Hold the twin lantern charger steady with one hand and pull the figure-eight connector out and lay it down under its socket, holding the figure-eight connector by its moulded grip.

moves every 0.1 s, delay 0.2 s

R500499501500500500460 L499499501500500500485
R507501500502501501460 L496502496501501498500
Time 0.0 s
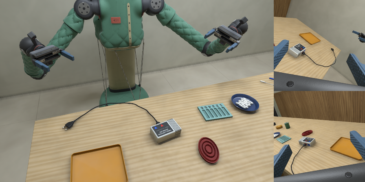C540 R421600416581507442443494418110e324680526 L590594451427507432433475569110e639668587

R519505498504503503460 L491507488502502495500
R534509495508504506460 L485513477503504491500
R546513494511506508460e520491463 L480519469504505488500
R552516493513507510472e530492456 L478522465505506487500
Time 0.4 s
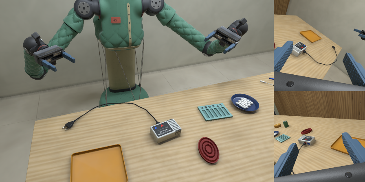C540 R429602415579514440440496420064e326678520 L587597446426514434433478571095e639666582

R554517493513507510500 L477523465506506486500
R553516493513507510500 L476522466506506485500
R554517494513507510500 L476522466506506485500
R552518493513507510500 L476523466505506486500
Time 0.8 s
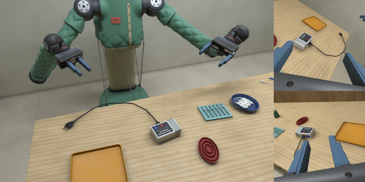C540 R451610411569536437433501426036e339674503 L578607431425533443436484575095e638659565

R552518493513507510500 L476524466505506486500
R553519492513508510500 L475525466505506485500
R552519493513508510500 L476524468506506485500e479488454
R552520492514507510500 L475525468506506485500e476488453
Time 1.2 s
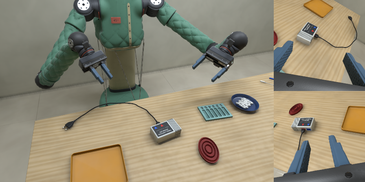C540 R473618408557556439425504434036e359670486 L568618416428551453441491580095e633653548

R549521492513507510500 L476525469505505486500
R550522491513507510500e561489475 L475526469505506485500
R550524491513507510500e551480475 L475527470505506485500
R548526489514507510500e542469473 L474528471505506485500
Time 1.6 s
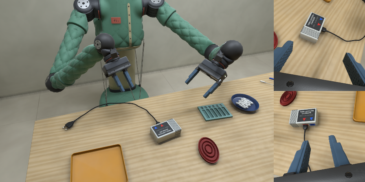C540 R494627404541574446418504443036e383665473 L559629403437569464447495584095e625648531

R544527487513507509500e534462473 L474529473505506485500
R539528486512507509500e531462477 L476528477505505486500
R534530485512507508500e533468482 L477528481505505487500
R525528486510506507500 L480525486504504489500
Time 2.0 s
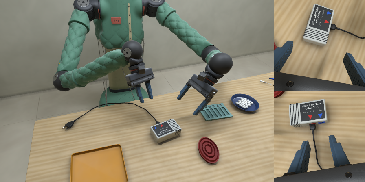C540 R514639398525587458412502452036e398651463 L549642391450583475454499589095e614642517

R515524488508504505500 L484520491503504491500
R507515492505502503500 L490512495502502494500
L494503499
R499499500
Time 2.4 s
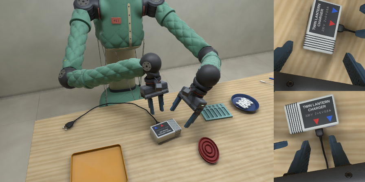C540 R522650393514594468409500458036e408645460 L543651386459589482459500591095e607640510

hold
R499499501
hold
hold
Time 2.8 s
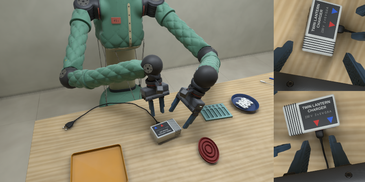C540 R522650393514594468409500458036e408645460 L542651386460590482459500591095e607640509

R498497501 L498498501
L498497501
hold
hold
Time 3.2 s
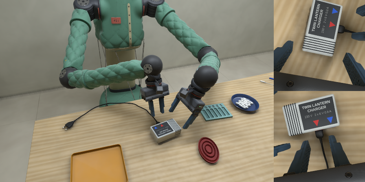C540 R522650393515594468409500458036e408645460 L542651386460590482458500591095e607640509

hold
R500507500 L498507500
R501516498 L496516500
R502525497500501500500 L494525499
R502528496 L493528498
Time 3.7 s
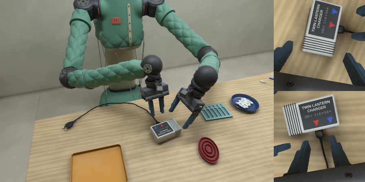C540 R522652393515594468409500458036e408647461 L542654386460590482458500591095e607641510

R501525497 L493525498
R500517498 L494517499
R500507499 L496507500
hold
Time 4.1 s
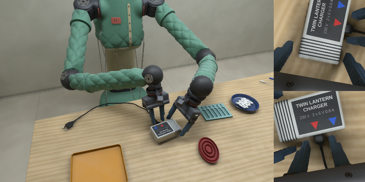C540 R523663391514594468409500459036e408650462 L540665385460590482459500591095e605645510

R499498501
L500498501500500500460
L499499501500500500460
R499499501 L499498501500500500460
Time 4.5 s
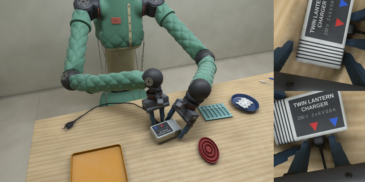C540 R523664391514594468409500459036e408651462 L539666385460590482459500591095e605645511

L499498501499500500460
L499498501499500500490
L499498501500500500490
L499498500500501500490
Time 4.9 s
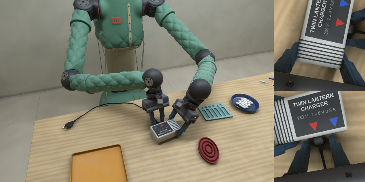C540 R523664391514594468409500459036e408651462 L539666385460589481458500591069e605646511

hold
hold
L499498501
hold
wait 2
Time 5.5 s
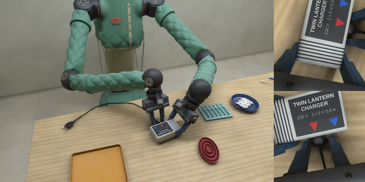C540 R523664391514594468409500459036e408651462 L539666385459590482459500591069e605645511

hold
hold
R499497501 L499497501
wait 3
R499498501500500500464
hold
hold
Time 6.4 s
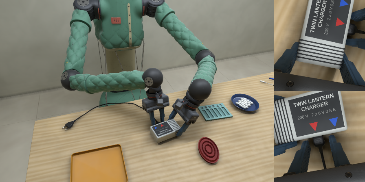C540 R523664391514594468409500459035e408651462 L539666385460590482459500591069e605645511

hold
R499499502
R498499504
R496498507
R495498510 L499497501500499500500
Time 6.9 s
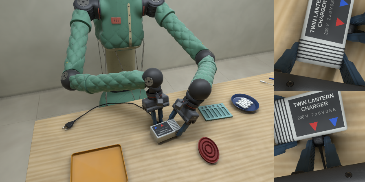C540 R523664391514594468409500459019e407651462 L539666385460590482459500591069e605645511

R494498513
R493499516
R492500517
R493501514
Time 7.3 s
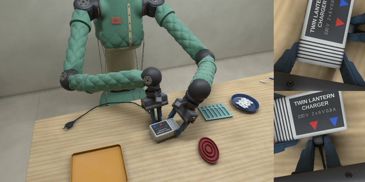C540 R522664394515593467409500459019e405652463 L539666386459590484462499592069e605645510

R495503509e500508504
R497505506e502508504
R498506504e502507504
R498504502
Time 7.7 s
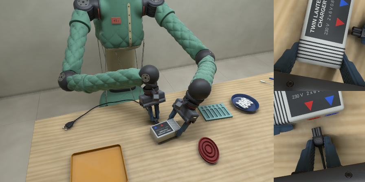C540 R519666399514594468409500459019e402655465 L539666385460590482459500591069e605645511

hold
R499499501
hold
hold
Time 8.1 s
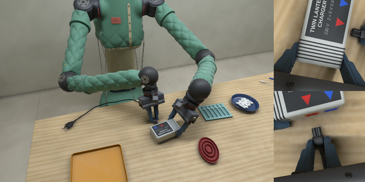C540 R519668399514594468409500459019e402656465 L539666385460590482459500591069e605645511

hold
R499499501500500500517 L499498501500500500525
hold
hold
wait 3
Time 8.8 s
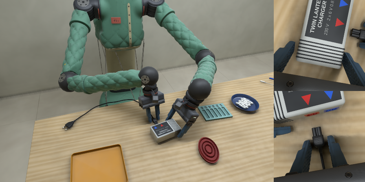C540 R519668399514594468409500459036e402656465 L539666385460590482459500591094e605645511

R498492503 L502492502
R496481506 L506482504e498498497
R494467511 L512468506
R493455515e492472487 L517458509
R492449517e488462484 L521450510
